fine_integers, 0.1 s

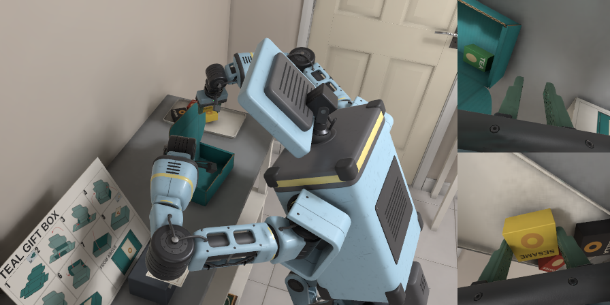R 641 -315 908, 25 -20 -95, 62 79 -1, 59. L 461 180 981, 14 -20 -97, -23 95 -23, 30. Base. Camera -81 1048 1975, 32 -70 -63, -89 -45 5
64081,-31514,90763,9230,26800,-1587,5889,46119,18039,98055,-3722,29846,-3317,2967,0,0,0

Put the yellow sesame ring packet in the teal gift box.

62518,-31162,93532,8819,26939,-1534,5622,46068,18056,98059,-3721,29845,-3311,2967,-13,4,-1
